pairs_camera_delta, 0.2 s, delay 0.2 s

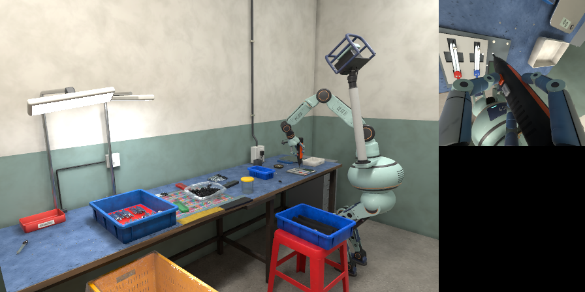R 633 49 2260, 51 78 37, 75 -61 26, 43, tips 0 -32 146, 25 13 146, -25 14 146. Base. Camera 622, -3 -98 -18

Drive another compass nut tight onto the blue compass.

position x=+0 y=+7 z=+2 rotation rx=+0.0 ry=+0.0 rz=-0.1 grip=-15 thumb thumb_x=+0 thumb_y=+0 thumb_z=+0 index index_x=-8 index_y=-1 index_z=-3 middle middle_x=+9 middle_y=-1 middle_z=-3 | base forward=+0 left=+0 turn_left=+0.0
